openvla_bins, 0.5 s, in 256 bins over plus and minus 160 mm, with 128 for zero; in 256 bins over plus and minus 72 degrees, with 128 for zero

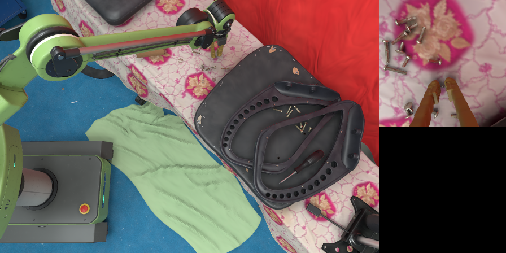R 112 -308 1203, 3 26 97, 95 -30 5, 8. Camera 1103, -3 -27 -96

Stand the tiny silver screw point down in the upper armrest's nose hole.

129 128 128 125 105 39 24
